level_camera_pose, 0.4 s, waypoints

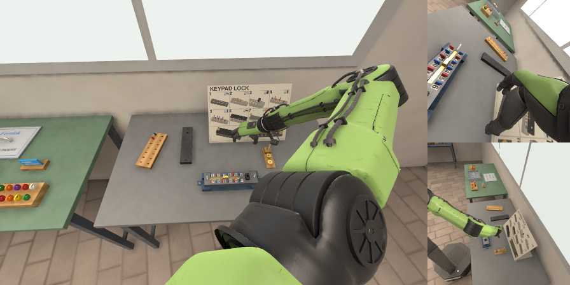R 144 645 524, 6 97 22, -97 0 25, 77, tips 15 1 125, 24 93 126, 6 93 125, -10 40 66. Base. Head -46 52. Camera 780, 0 78 62, 100 0 0
R536661381506597522403500525077t500500500i500500500m500500500r500500500 B500500500 E500500

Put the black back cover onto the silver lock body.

R537661380505597522403499525078 B508500510
